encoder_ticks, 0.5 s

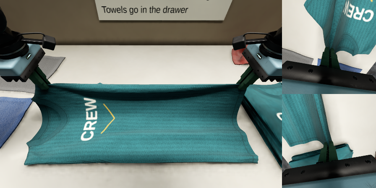R joints 129 59 -82 106 92 -97 -43, 520 -316 930, 10 0 -100, 100 0 10, 3. L joints 133 57 -88 107 94 -94 -41, 520 300 931, 11 0 -99, -99 1 -11, 3. Torso joints 319. Base. Head 0 48. Camera 221 0 1217, 67 0 -74, 0 -100 0
3510,2714,1111,3253,3095,941,1564,3,3564,2697,1043,3262,3116,975,1585,3,319,0,0,2048,2048,2594

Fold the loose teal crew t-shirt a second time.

3610,2794,1146,3399,3172,889,1641,0,3676,2775,1067,3409,3186,925,1663,0,314,0,0,2048,2048,2594
